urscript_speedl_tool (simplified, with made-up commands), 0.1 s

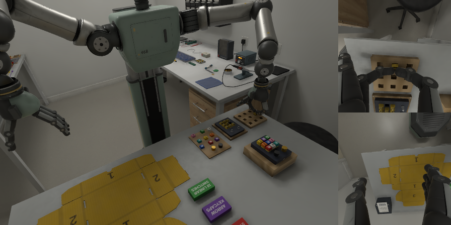R -429 341 428, 0 100 0, 89 0 46, 126, tips 0 -75 145, 23 74 147, 0 74 147, -23 74 147. L 376 579 778, 0 100 0, 46 0 -89, 0, tips 0 10 128, 23 -97 134, 0 -8 130, -23 -96 134. Base. Camera 603, -6 56 82, 99 10 0

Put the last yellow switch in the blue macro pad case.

right: speedl(in_tool([0.000, 0.000, 0.000, 0.00, 0.00, 0.00]), a=5)
right: rq_move(0)
right: set_thumb([0.000, 0.000, 0.000])
right: set_index([0.000, 0.000, 0.000])
right: set_middle([0.000, 0.000, 0.000])
right: set_ring([0.000, 0.000, 0.000])
left: speedl(in_tool([-0.038, -0.001, -0.046, 0.00, 0.00, 0.00]), a=5)
left: rq_move(255)
left: set_thumb([0.000, 0.000, 0.000])
left: set_index([0.000, 0.014, 0.008])
left: set_middle([0.000, 0.010, -0.005])
left: set_ring([0.000, 0.028, 0.020])
set_base([0.000, 0.000, 0.00])
